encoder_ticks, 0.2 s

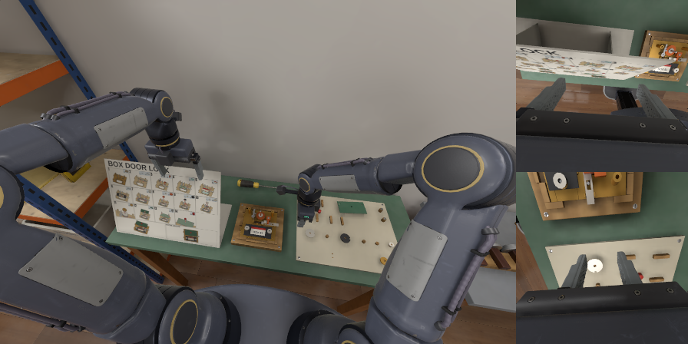R joints -16 38 3 109 -31 44 -47, 420 -93 951, 0 0 -100, 100 0 0, 46. L joints 1 6 0 97 -20 77 3, 404 299 1152, 0 0 -100, 0 -100 0, 110. Torso joints 578. Base. Camera 51 12 1590, 66 10 -74, 14 -99 0
1872,2476,2083,3293,1696,2544,1511,46,2061,2121,2048,3146,1815,2929,2087,110,578,0,0,2048

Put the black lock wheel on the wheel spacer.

1957,2416,2072,3340,1685,2528,1424,46,2061,2121,2048,3147,1814,2929,2087,110,578,0,0,2048
